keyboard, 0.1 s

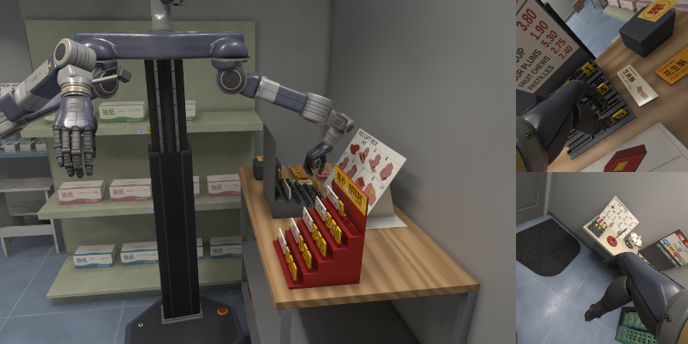R -363 284 819, 0 100 0, 25 0 -97, 96, tips 15 -12 123, 21 106 124, 4 106 125, -13 107 122, -28 104 102. L 248 598 1600, 7 100 4, 100 -7 4, 20, tips 15 -29 124, 24 -64 126, 7 -64 125, -10 -40 66, -21 -39 59. Base. Camera 700, 0 35 94, 100 -1 0

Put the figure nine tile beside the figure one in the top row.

L> d1 f5 w4 q1 x1
